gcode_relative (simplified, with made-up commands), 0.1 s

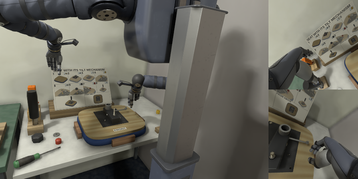R 388 -75 155, 0 0 -100, 93 -36 0, 17, tips 15 31 124, 24 63 126, 6 63 126, -10 41 66, -21 39 60. L 549 333 356, 0 0 -100, -100 0 0, 96, tips 15 12 123, 21 -106 124, 4 -106 125, -13 -107 122, -28 -104 102. Base. Camera -478 409 589, 82 -47 -31, -47 -88 8

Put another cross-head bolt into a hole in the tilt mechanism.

T1 G91 G1 X-9.2 Y-12.4 Z-4.0 A0.1 B-0.1 C-3.8 S16.7
